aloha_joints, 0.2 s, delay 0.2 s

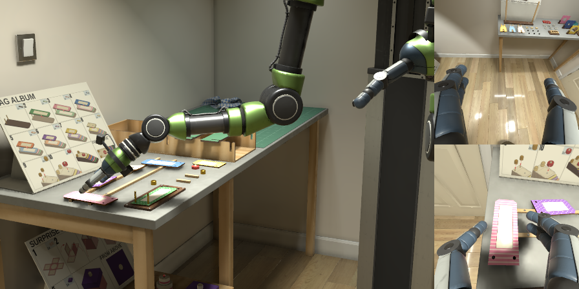R joints 27 4 84 17 -35 90, 569 -525 58, 31 -71 -63, -84 -51 16, 66, tips 0 -42 146, 12 41 147, -12 41 147. L joints 43 3 142 57 -98 82, 490 418 395, 76 31 -57, 38 -92 1, 126, tips 0 75 145, 12 -74 147, -12 -74 147. Torso joints 696. Base. Camera 1221 942 547, -57 -78 -24, -81 59 0
[0.747, 0.047, 2.473, 0.989, -1.702, 1.429, 1.00, 0.000, 0.075, 0.145, 0.012, -0.074, 0.147, -0.012, -0.074, 0.147, 0.471, 0.065, 1.458, 0.295, -0.609, 1.567, 0.53, 0.000, -0.042, 0.146, 0.012, 0.041, 0.147, -0.012, 0.041, 0.147, 0.696, 0.000, 0.000, 0.000]

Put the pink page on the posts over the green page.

[0.748, 0.046, 2.473, 0.989, -1.702, 1.429, 1.00, 0.000, 0.075, 0.145, 0.012, -0.074, 0.147, -0.012, -0.074, 0.147, 0.473, 0.070, 1.430, 0.313, -0.585, 1.564, 0.53, 0.000, -0.042, 0.146, 0.012, 0.041, 0.147, -0.012, 0.041, 0.146, 0.696, 0.000, 0.000, 0.000]
